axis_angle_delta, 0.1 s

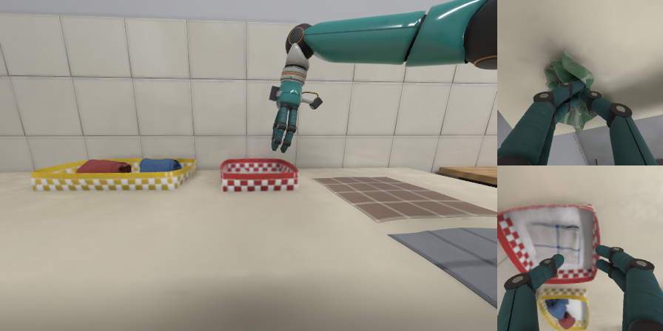R 621 -102 900, 3 20 -98, -100 1 -3, 46, tips 0 -32 146, 12 30 147, -12 31 147. L 282 650 866, 1 0 -100, -31 -95 0, 0, tips 0 7 147, 12 -2 147, -12 -4 148. Base. Head -3 12. Camera 185 -5 935, 98 -5 -21, -5 -100 0

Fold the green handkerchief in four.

right position: 0.0 0.0 0.0; gripper: 4.6; thumb: 0.0 0.0 0.0; index: 0.0 -0.1 0.0; middle: 0.0 0.0 0.0
left position: 0.4 -0.9 1.9; rotation: 0.00 -0.01 1.00 1.7; thumb: 0.0 -1.6 -0.8; index: 0.0 1.2 -0.6; middle: 0.0 1.5 -0.7
base: 0.0 0.0 0.0
